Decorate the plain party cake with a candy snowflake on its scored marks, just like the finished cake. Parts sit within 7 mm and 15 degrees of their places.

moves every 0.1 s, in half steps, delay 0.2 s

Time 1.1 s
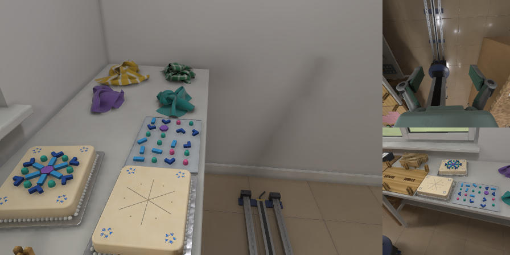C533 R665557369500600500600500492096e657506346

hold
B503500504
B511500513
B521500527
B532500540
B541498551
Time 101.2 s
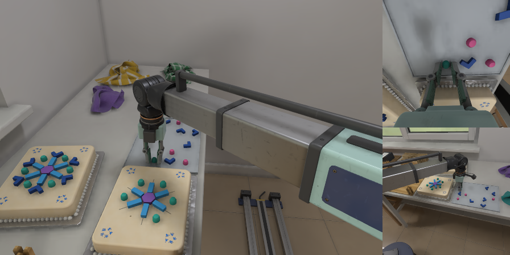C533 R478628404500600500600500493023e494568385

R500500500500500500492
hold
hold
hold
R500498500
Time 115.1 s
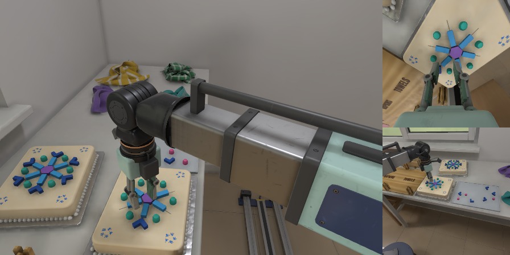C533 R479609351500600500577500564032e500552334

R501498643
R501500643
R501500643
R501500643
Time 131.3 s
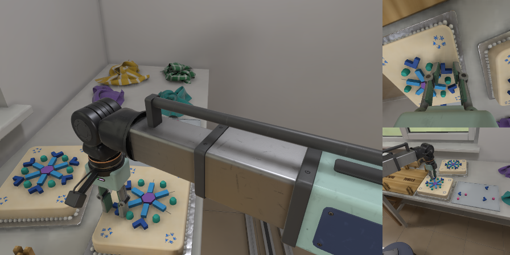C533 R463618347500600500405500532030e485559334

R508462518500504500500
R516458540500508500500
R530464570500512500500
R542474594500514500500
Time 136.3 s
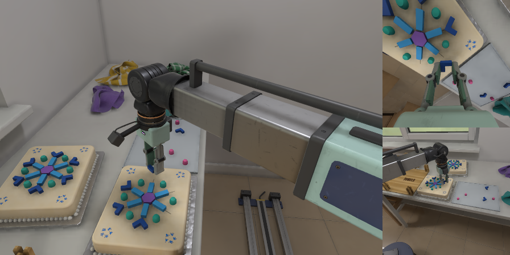C533 R482611376500600500434500575025e500553359

hold
hold
R500512500500502500500
R500522500
R500530500
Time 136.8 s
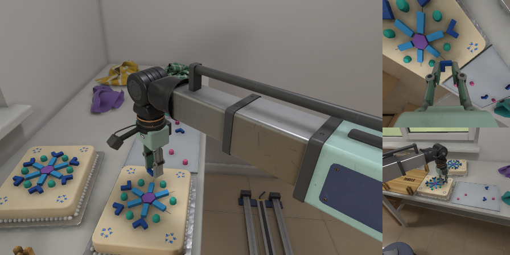C533 R482612375500600500435500576025e500554358

R500530500
R500522500
R500516500500500500510
R500508500500500500505
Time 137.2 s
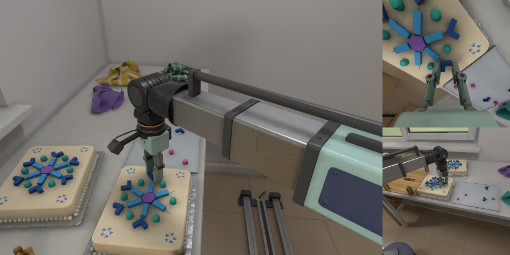C533 R482616375500600500435500576025e500558358

hold
hold
hold
R500498500
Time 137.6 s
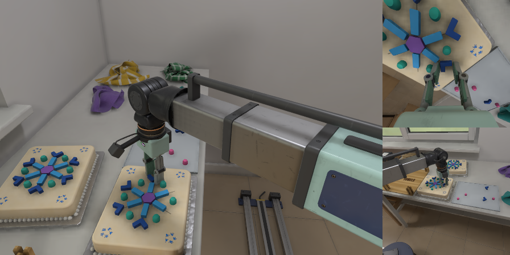C533 R482618375500600500435500576030e500559358

R500492500
R500480500
R499470504
R496462522500502500500
R492460547500506500500
R485466581500508500500
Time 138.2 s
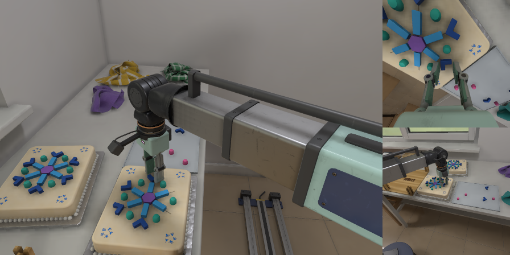C533 R482616375500600500435500576030e500557358

R481474608500510500500
R478484626500510500500
R478490634500510500500
R478496636500510500500
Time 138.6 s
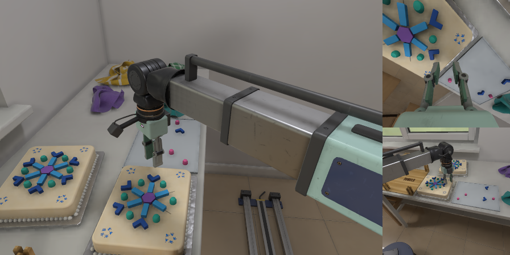C533 R480610385500600500438500579030e498552368

R477500638502512500500
R478502636502512500500
R478504636502512500500
R478508636500510500500
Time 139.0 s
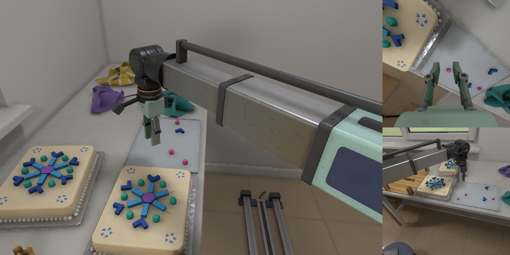C533 R477609407500600499443501582030e493551389

R478514636500510500500
R476522634500510500500
R479530630502510500500
R480542616502510500500
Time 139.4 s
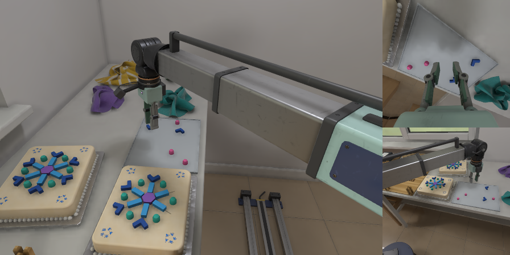C533 R473610429500600499448501585030e489553410

R483552599502510500500
R490556569
R494554540500504500500
R496540518
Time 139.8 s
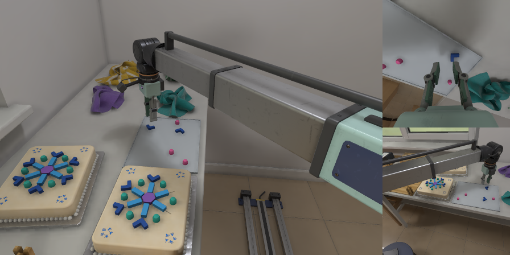C533 R470616449500600500453500588030e485558429

R499526506
hold
hold
hold
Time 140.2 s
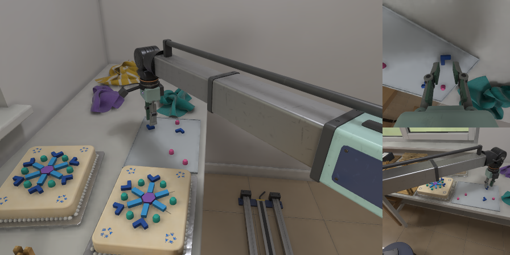C533 R469623454500600500455500589030e484564434

hold
R500514500
R500528500
R500534500
R500528500
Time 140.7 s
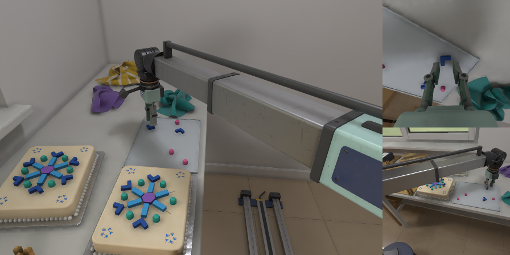C533 R469624454500600500455500589030e484565434

R500518500
hold
hold
R500502500500500500490
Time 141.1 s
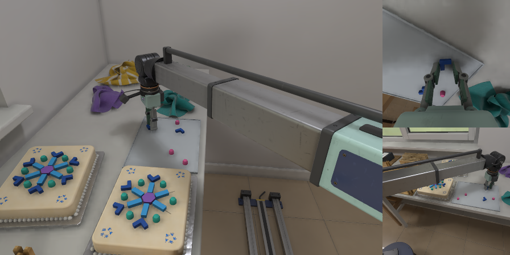C533 R469629454500600500455500589030e484569434

R500502500500500500490
hold
hold
R500500500
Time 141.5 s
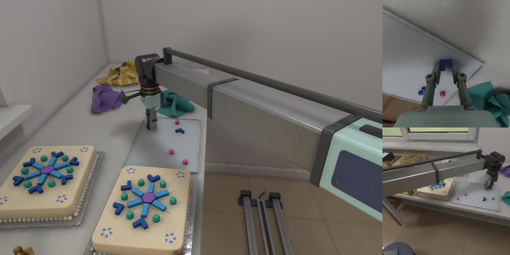C533 R469629454500600500455500589025e484570434

R500490500
R500476498500500500507
R502454492500504500500
R506440483500510500500
R513432456500518500500
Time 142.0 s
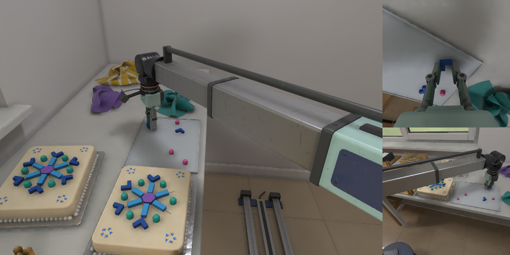C533 R469627454500600500455500589025e484568434

R523432427500524500500
R534442397500530500500
R540452378500532500500
R544464368500534500500
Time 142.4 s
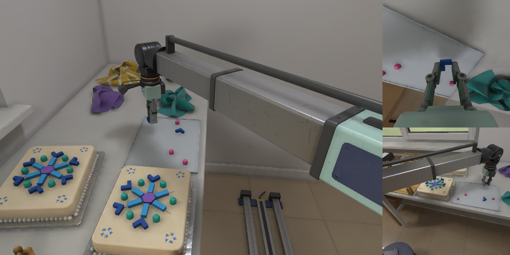C533 R472616446500600500464500593025e486560428

R545474364500534500500
R545482362498534500500
R546486360498534500500
R546490360498534500500
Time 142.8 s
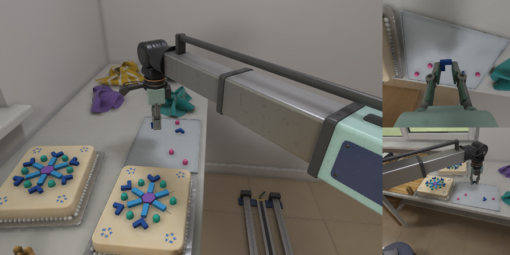C533 R478611425500600501482499598025e493553408

R546494358500534500500
R546496358500534500500
R546498358500534500500
R547500361498534500500
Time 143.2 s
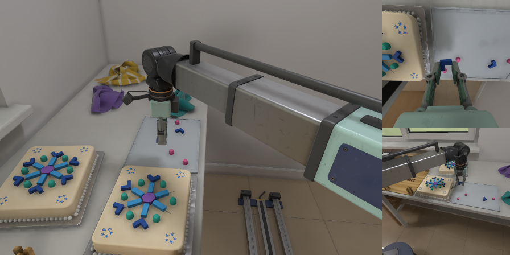C533 R485609402500600500501500600025e501552386

R545500362498534500500
R543502370498532500500
R539506381500530500500
R532512407500522500500
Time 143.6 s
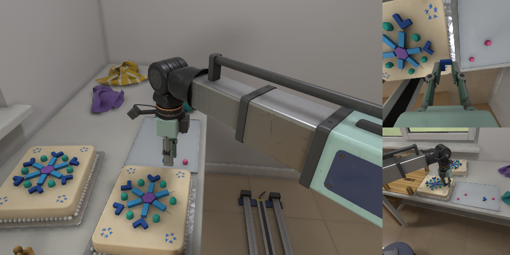C533 R493609380500600500520500598025e509552364

R522518433500514500500
R512518462498508500500
R506514483
R501510494
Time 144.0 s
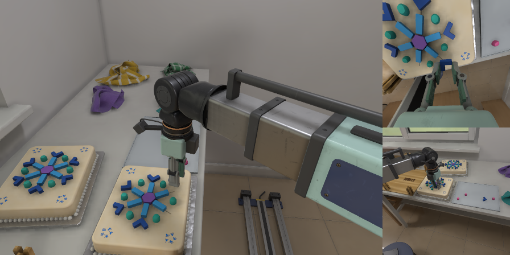C533 R498611365500600501532499595025e515553348

hold
hold
R500500500
hold
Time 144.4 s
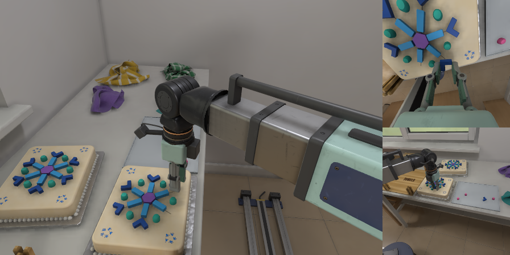C533 R498612364500600500533500594025e516554347

hold
R500510500500504500500
R502520498500506500500
R502528498
R502528498
R500524500
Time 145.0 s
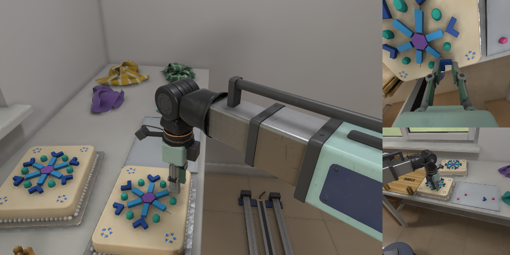C533 R498614364500600500535500594025e516555347

R500516500500502500510
R500508500500500500505
hold
R500502500
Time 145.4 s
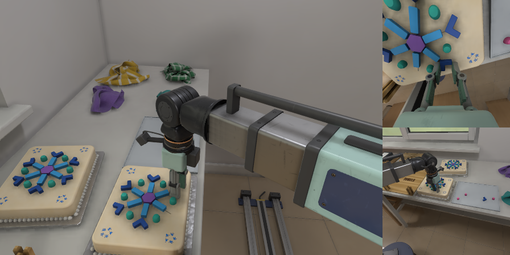C533 R498618363500600500536500593025e516559346

hold
R500496500
R500490500
R500480500
R499470504
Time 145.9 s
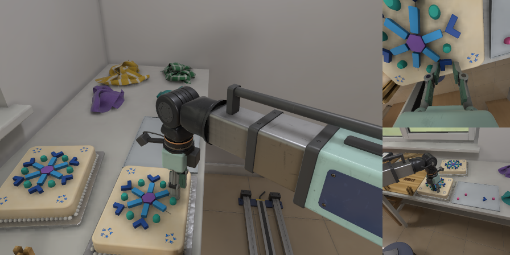C533 R498618363500600500535500594030e516559346

R499462524500492500500
R498460551500482500500
R497466585500470500500
R497476614500464500500
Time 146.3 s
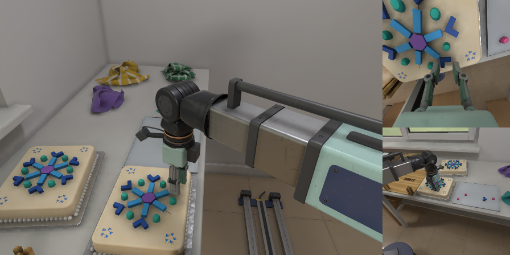C533 R498614364500600500535500594030e516556347

R495486632500458500500
R495490640502458500500
R495494642502456500500
R495498642502456500500
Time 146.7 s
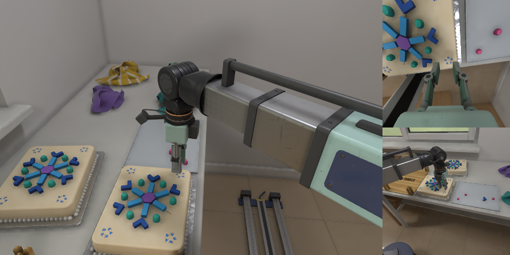C533 R498609380500600500517500599030e514552362

R494502644500456500500
R495506642500456500500
R495508642500456500500
R497512642502456500500
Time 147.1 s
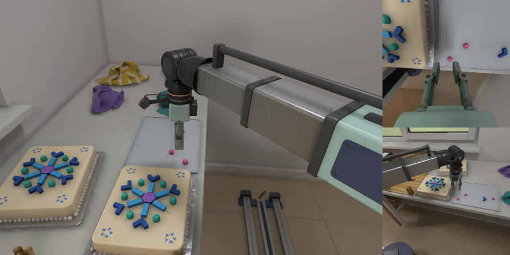C533 R497609403500600500492500600030e512551383

R495520640502456500500
R496530636502456500500
R495542622500458500500
R497552604500464500500
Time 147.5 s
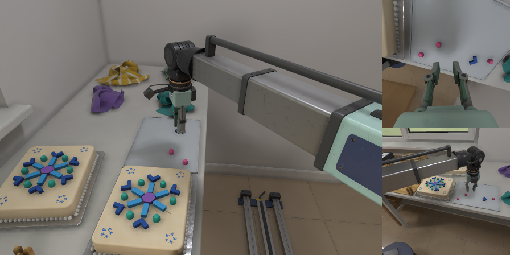C533 R496610426500600500468500595030e510553405

R497556571500472500500
R499554543502482500500
R500540520
R500526508
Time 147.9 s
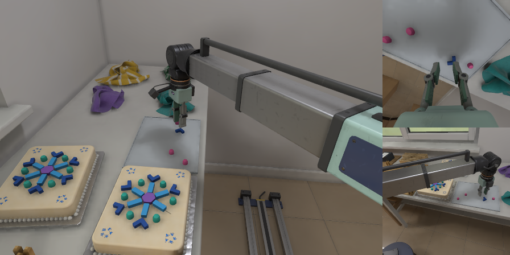C533 R496618444500600499449501586030e509560423

R500514502
hold
hold
hold
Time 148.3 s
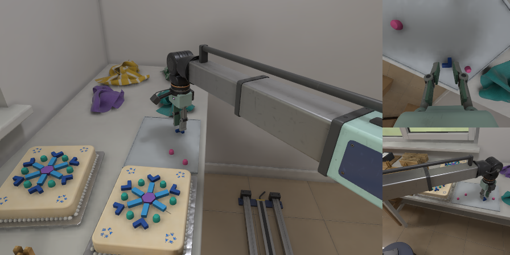C533 R496623446500600500445500584030e509564425

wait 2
R496502499500498500500
R492508498500496500500
R492518498
R494526499
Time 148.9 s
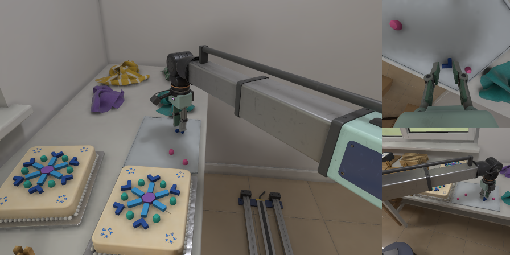C533 R495624446500600500445500583030e509565425

R498528500
R500524500
R500516500
hold
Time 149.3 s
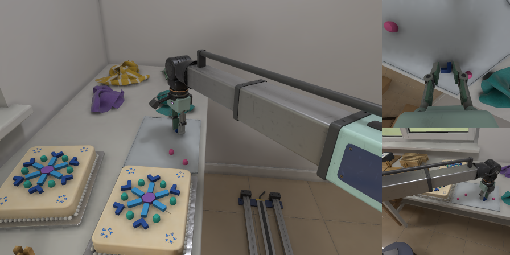C533 R495628446500600500444500583030e508568425

hold
R500500500500500500493
hold
hold
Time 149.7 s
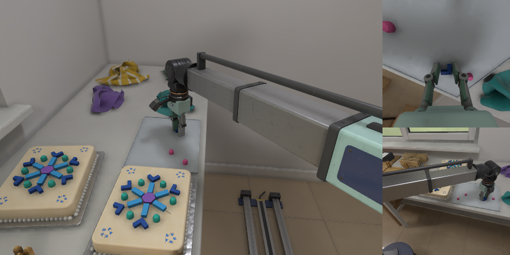C533 R495629446500600500444500583030e508569425

hold
hold
R500488500500500500497
R500474500
R501456494500494500500
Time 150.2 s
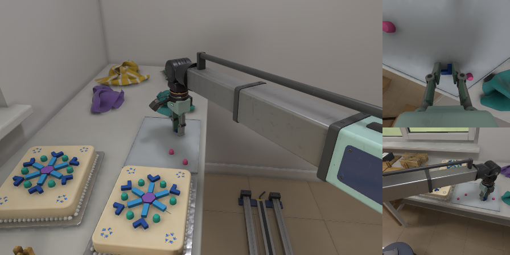C533 R495629446500600500444500583025e508569425

R501442484500488500500
R501434457500478500500
R501434427500470500500
R503442396500462500500
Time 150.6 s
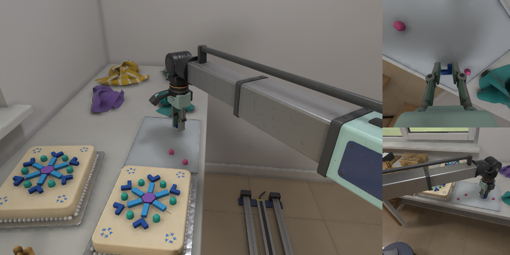C533 R495622445500600500441500581025e508564424

R503454378500458500500
R503464368500456500500
R502474364500456500500
R502482362500456500500
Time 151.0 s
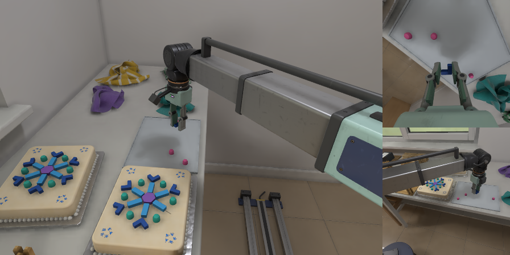C533 R495613429500600500425500567025e509556410

R503486360500456500500
R503490360498456500500
R503492360498456500500
R503494360498454500500
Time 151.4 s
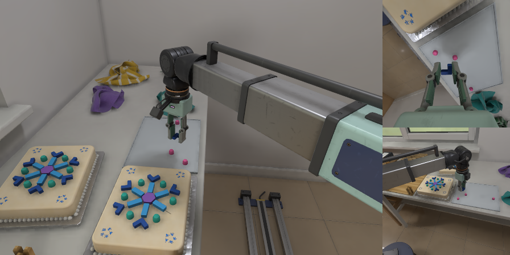C533 R495610406500600501411499546025e510552389

R503496358500454500500
R503498358500456500500
R503500358500456500500
R503502360500456500500
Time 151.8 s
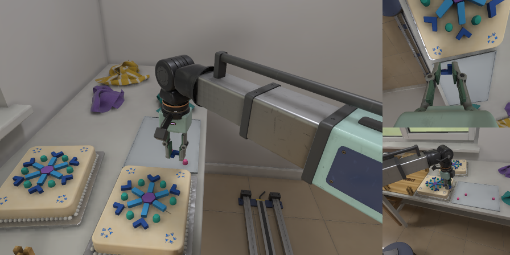C533 R495609383500600500402500522025e512551367

R504502362498456500500
R503504370498458500500
R502506382498464500500
R503512407500472500500
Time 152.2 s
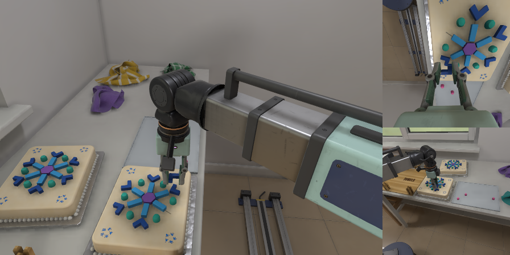C533 R495609360500600500400500498025e514551346

R502516433500482500500
R502518462
R500514482
R499510494498498500500
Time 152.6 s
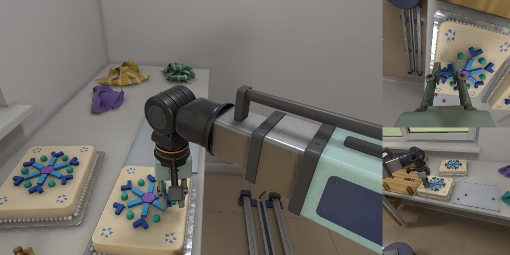C533 R496611346500600501402500483025e516553331

R500504498
hold
hold
R502510500
